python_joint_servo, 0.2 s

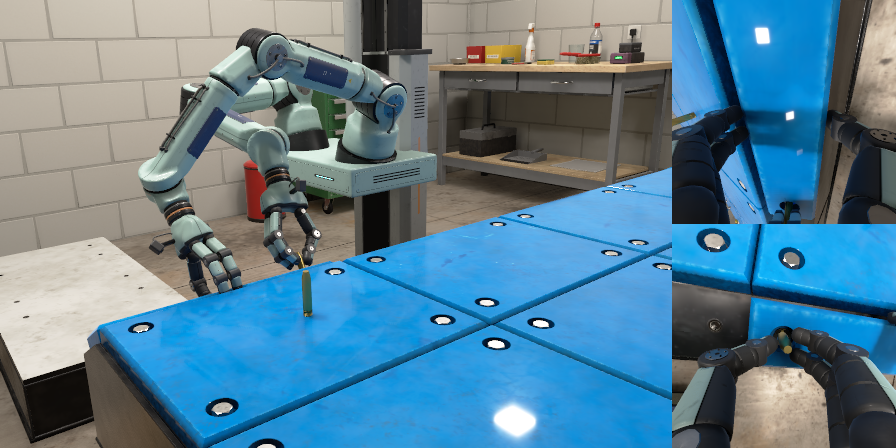R joints -14 94 56 84 88 -50 -63, 462 417 44, 12 58 -81, 99 1 16, 16, tips 0 -20 177, 15 19 178, -15 19 178. L joints 1 65 -11 75 -79 71 108, 666 432 13, -10 62 -78, -1 -79 -62, 103, tips 0 63 177, 15 -63 179, -15 -61 177. Torso joints 300. Camera 1140 1493 483, -57 -78 -28, -80 60 -3
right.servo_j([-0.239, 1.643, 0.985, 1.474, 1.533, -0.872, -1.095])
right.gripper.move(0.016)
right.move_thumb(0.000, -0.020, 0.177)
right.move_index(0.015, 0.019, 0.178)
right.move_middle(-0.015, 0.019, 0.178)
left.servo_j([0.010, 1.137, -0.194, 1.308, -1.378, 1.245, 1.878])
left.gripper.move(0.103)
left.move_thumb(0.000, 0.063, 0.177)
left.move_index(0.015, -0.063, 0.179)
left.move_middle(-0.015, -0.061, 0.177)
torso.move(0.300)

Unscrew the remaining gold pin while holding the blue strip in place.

right.servo_j([-0.236, 1.647, 0.999, 1.472, 1.539, -0.886, -0.744])
right.move_middle(-0.015, 0.019, 0.179)
left.servo_j([0.012, 1.131, -0.195, 1.311, -1.379, 1.243, 1.876])
left.gripper.move(0.088)
left.move_thumb(0.000, 0.052, 0.177)
left.move_index(0.015, -0.060, 0.179)
left.move_middle(-0.015, -0.055, 0.178)
torso.move(0.297)
